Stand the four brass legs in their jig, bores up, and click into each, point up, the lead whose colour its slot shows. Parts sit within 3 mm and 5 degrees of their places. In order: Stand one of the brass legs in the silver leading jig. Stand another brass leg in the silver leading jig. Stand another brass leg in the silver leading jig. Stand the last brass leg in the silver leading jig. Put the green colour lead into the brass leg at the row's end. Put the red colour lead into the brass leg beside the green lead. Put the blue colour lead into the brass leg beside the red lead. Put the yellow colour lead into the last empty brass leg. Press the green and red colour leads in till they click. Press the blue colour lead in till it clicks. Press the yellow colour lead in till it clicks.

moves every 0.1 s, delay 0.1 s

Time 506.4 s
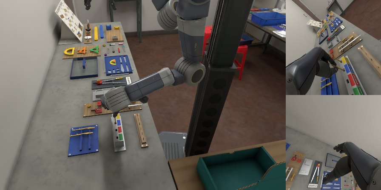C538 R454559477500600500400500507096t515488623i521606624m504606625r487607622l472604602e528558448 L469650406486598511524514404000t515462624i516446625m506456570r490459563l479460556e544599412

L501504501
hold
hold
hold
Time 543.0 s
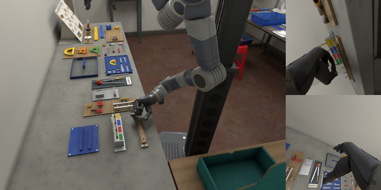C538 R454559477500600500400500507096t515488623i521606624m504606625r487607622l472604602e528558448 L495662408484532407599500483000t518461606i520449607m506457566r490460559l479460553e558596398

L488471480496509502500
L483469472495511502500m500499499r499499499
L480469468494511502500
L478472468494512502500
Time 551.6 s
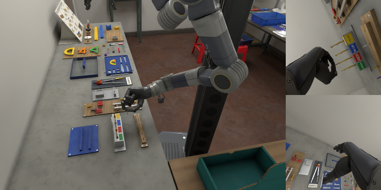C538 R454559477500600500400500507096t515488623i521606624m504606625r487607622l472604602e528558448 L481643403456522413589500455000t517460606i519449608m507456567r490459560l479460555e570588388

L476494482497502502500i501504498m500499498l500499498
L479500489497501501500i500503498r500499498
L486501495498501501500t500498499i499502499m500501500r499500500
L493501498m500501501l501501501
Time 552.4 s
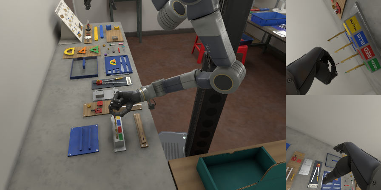C538 R454559477500600500400500507096t515488623i521606624m504606625r487607622l472604602e528558448 L469641395453517413588500452000t518461606i519449608m507457567r490459560l479460554e569589387

L501500501501500499500
L502501501501500498500
L502501500501500498500
L502501500
L501502500
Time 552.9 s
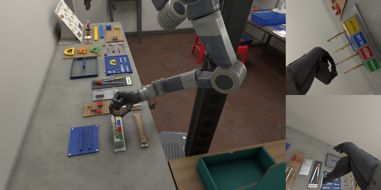C538 R454559477500600500400500507096t515488623i521606624m504606625r487607622l472604602e528558448 L470642395453519414588499452000t518461606i519449608m507457567r490459560l479460554e570588387

L501502501
L501501502
L501501501
L501501501
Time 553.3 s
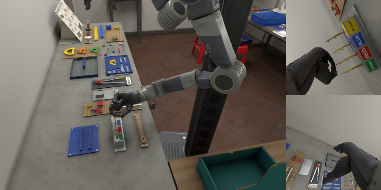C538 R454559477500600500400500507096t515488623i521606624m504606625r487607622l472604602e528558448 L470643395453519414588499452000t518461606i519449608m507457567r490459560l479460554e569589387

hold
hold
hold
L501501500
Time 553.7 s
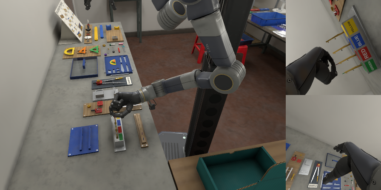C538 R454559477500600500400500507096t515488623i521606624m504606625r487607622l472604602e528558448 L470643395453519414588499452000t518461606i519449608m507457567r490459560l479460554e569589387

L501502500
L501503501
L501503501
L501502501
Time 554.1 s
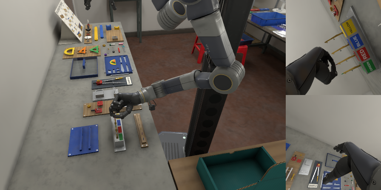C538 R454559477500600500400500507096t515488623i521606624m504606625r487607622l472604602e528558448 L470645395453519414588499452000t518461606i519449608m507457567r490459560l479460554e569589387

hold
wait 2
Lt500499500i500501499
Lt499500500i500501500
Lt500502500i500498500
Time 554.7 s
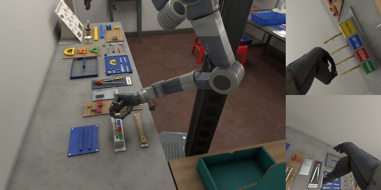C538 R454559477500600500400500507096t515488623i521606624m504606625r487607622l472604602e528558448 L469645395453519414588499452000t518461606i519449608m507457567r490459560l479460554e568589387

Lt500503500i499497500
Lt500505500i499493500m500500501r500500501
Lt500506500i499491500m500500502r500500502l500500502
Lt500504500r500502503l500500503
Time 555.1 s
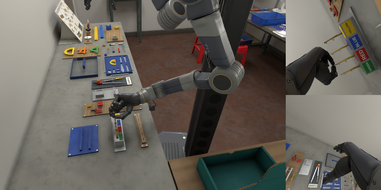C538 R454559477500600500400500507096t515488623i521606624m504606625r487607622l472604602e528558448 L469645395453519414588499452000t517464606i519446608m507457567r490459560l479460554e568589387

Lm500500502r500502503
Lm500500505r500501503
Ll500500502
L502499502m500500502
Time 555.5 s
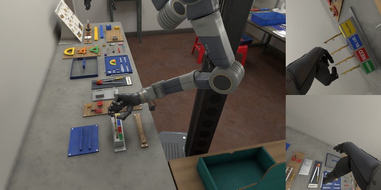C538 R454559477500600500400500507096t515488623i521606624m504606625r487607622l472604602e528558448 L470645395453519414588499452005t517467606i518439608m507457571r490461564l479460557e568589387

L503497503m499500501r500499501
L506496505l500501501
L512496507501498500500
L521498506502495500500r500500501
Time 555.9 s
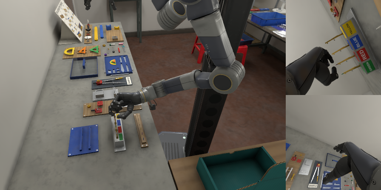C538 R454559477500600500400500507096t515488623i521606624m504606625r487607622l472604602e528558448 L471644396453519414588498452005t517468606i518438608m506457573r490460565l478460559e569589387

L530502502503492500500
L535510496504490499500
L537519490504488499500l501500500
L535526486505486499500
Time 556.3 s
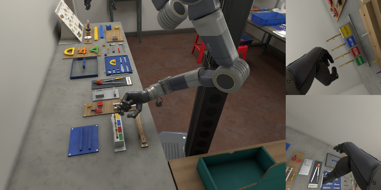C538 R454559477500600500400500507096t515488623i521606624m504606625r487607622l472604602e528558448 L482646396462524410592500461005t517468606i518438608m506457574r490460566l478461560e572587387

L532530484505486499500
L526530485504488499500
L519527488503491499500
L512523491502495499500
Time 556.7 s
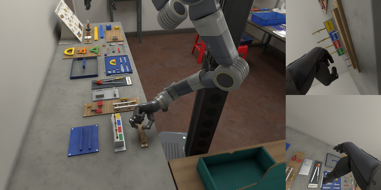C538 R454559477500600500400500507096t515488623i521606624m504606625r487607622l472604602e528558448 L497659389481530407598501480005t517468606i518438608m506457574r490460566l479461560e572588390

L505519494
L501514497501499500500
L500508499
L501504499
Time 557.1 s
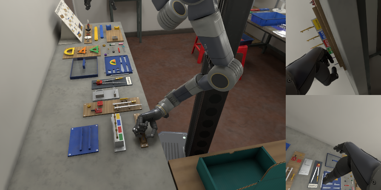C538 R454559477500600500400500507096t515488623i521606624m504606625r487607622l472604602e528558448 L500668386485532407599501485005t517468606i518438608m506457574r490460566l479461560e569591393

hold
hold
hold
Lt500495500i500505500
hold
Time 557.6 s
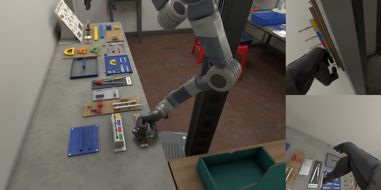C538 R454559477500600500400500507096t515488623i521606624m504606625r487607622l472604602e528558448 L500669386485533407599500485005t517467606i518438608m506457574r490460566l479461560e568591393

Li500505500
Li501506499
Li501506499
Lt500503500i500503499
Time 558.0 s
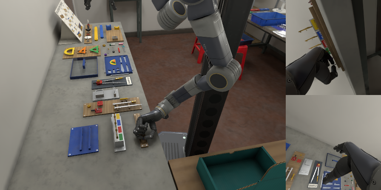C538 R454559477500600500400500507096t515488623i521606624m504606625r487607622l472604602e528558448 L500669386485533407599500485000t517463606i519445608m506457573r490460566l479461560e568591393

Lt500500499i500502499r500500499l500500499
Lt501497498i501504498m500500497r500500497l500500497
L501499501
L501498501t500498501i500501501m500499502r500500501l500500501
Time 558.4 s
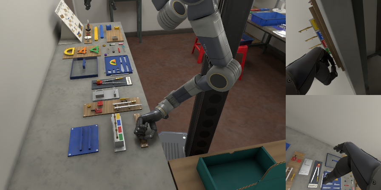C538 R454559477500600500400500507096t515488623i521606624m504606625r487607622l472604602e528558448 L500669386485533407599500485000t518462605i519448607m506457572r490460564l479461558e568591393

L501496501t500502501
L501494501t500499500i500502499m500500502r500500501l500500501
L501491500t500497499i500504498m500500497r500500497l500500498
L501488500499501500500
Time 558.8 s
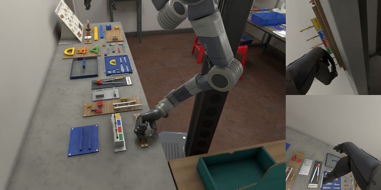C538 R454559477500600500400500507096t515488623i521606624m504606625r487607622l472604602e528558448 L500667386486533407599500485000t518462606i519449608m506457574r490460565l479461559e569590392

L499483504498503500500m500500497r500500497l501500497
L495477508498505501500t501496498i501503498m500500497r500500497
L487473516497507501500m500500497l501499498e506495497
L478471525496508501500m500500497r500500497l500500498
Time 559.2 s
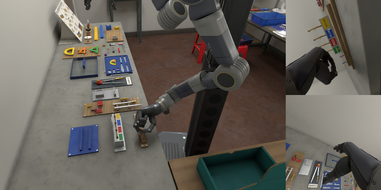C538 R454559477500600500400500507096t515488623i521606624m504606625r487607622l472604602e528558448 L498659388480531407598500479000t518461606i520450607m506457569r491460561l479461555e572588390

L472471532495510502500m500500497r499499498l500499498
L469471535495511502500t500498499i500502499
L469474532495510502500m500499499r499498499
L469478526495510502500m500499501r500499500l500500501
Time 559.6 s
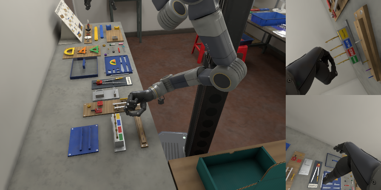C538 R454559477500600500400500507096t515488623i521606624m504606625r487607622l472604602e528558448 L484646402466524409594501465000t518461606i520450607m506456566r490459559l479460553e570589390

L470486516496509502500i500501499r500499501
L472494503497508501500t500498499m500500502
L477499496498506501500t500499499r500500501
L486501495498504501500
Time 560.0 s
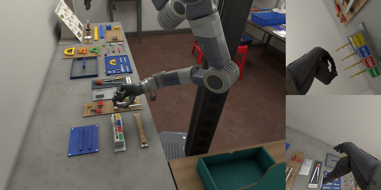C538 R454559477500600500400500507096t515488623i521606624m504606625r487607622l472604602e528558448 L471641406455518413589500454000t518461606i519449607m506456567r490458560l478460554e566591391

L493501497
L498500499
hold
hold
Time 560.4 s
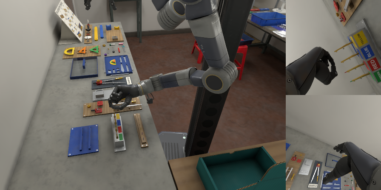C538 R454559477500600500400500507096t515488623i521606624m504606625r487607622l472604602e528558448 L468641405453516413588500452000t518461605i519449607m506456568r490459560l478460554e565592391

L506501501501499500500t500499500i500500499m500500501r500500501l501500501
L513502500501497500500t500502500i499496500m500500502r500500502l501501502
L523505499502495499500t500505501i499491500m500499503r500501505l500501504
L531509498503493499500t500506502i499491501m500499503r500501505l500501504
